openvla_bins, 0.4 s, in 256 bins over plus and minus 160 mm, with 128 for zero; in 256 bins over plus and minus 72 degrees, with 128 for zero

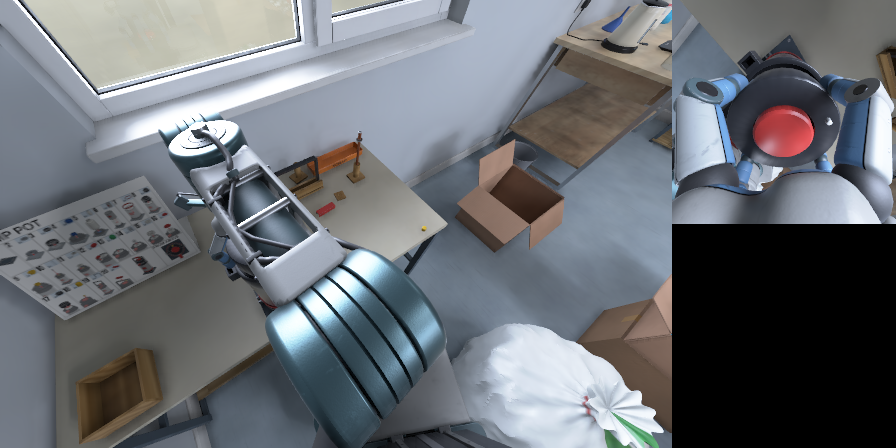R -169 39 523, 0 54 84, 74 -57 36, 124, tips 0 -72 157, 71 0 158, 0 72 158, -71 0 158. Base. Camera 784, 0 -54 -84

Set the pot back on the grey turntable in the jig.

129 129 131 128 128 128 175 128 128 128 128 128 128 129 128 128 128 128 128 128 128 128
